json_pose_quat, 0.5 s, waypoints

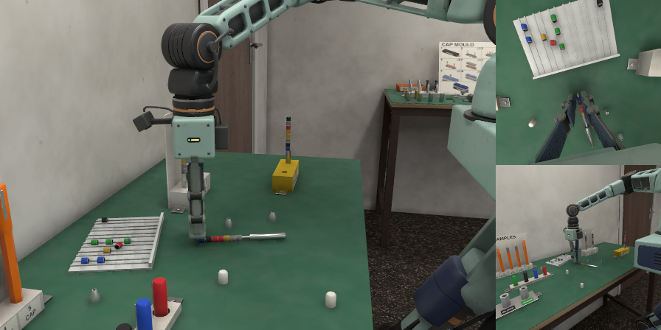R 506 61 34, 1 0 -100, 27 -96 1, 14. Base. Camera 298 717 340, 18 -94 -29, -98 -18 0
{"arm": {"position": [0.506, 0.061, 0.034], "rotation": [0.002, 0.991, 0.137, 0.003], "gripper": 0.014}, "base": [0.000, 0.000, 0.000]}

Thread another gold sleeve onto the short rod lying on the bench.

{"arm": {"position": [0.611, 0.118, 0.043], "rotation": [0.001, 0.993, 0.118, 0.004]}}
